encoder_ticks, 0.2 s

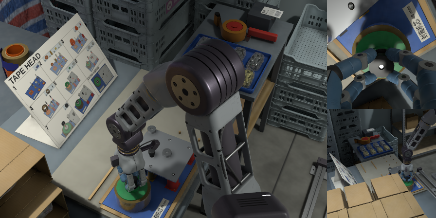R joints 17 12 136 0 32 -162, 650 -104 123, 0 0 -100, -82 57 -1, 12, tips 19 -14 146, 18 14 146, -18 14 146, -18 -14 146. Torso joints 334. Base. Camera 232 489 1169, 32 -61 -72, -89 -46 0
2238,2180,3599,2045,2409,209,12,19,-14,146,18,14,146,-18,14,146,-18,-14,146,334,0,0,2048

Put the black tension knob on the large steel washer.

2236,2182,3598,2044,2410,348,0,18,-5,142,19,0,140,-17,1,141,-17,0,140,334,0,0,2048
